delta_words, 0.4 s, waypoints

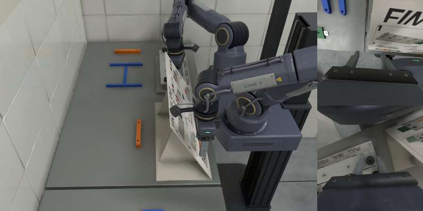R 100 814 1150, 17 98 -5, -24 0 -97, 37. L 134 716 653, 0 100 0, -3 0 100, 65. Base. Camera 1759, 0 65 76, 100 0 0

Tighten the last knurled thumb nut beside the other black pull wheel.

R left 1 up 10 away 1 ccw 6 tipleft 2 B500500500
